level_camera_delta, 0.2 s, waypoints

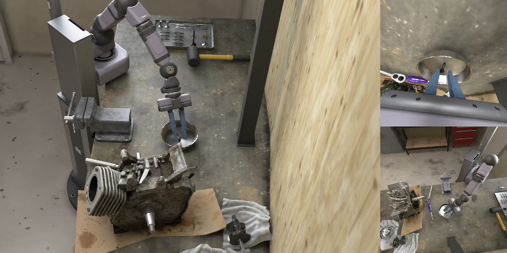R 21 1471 1341, 20 77 -61, 95 0 32, 26. Camera 1504, 3 72 69, 100 -4 0

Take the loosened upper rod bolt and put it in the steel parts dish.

R499482502498499498500
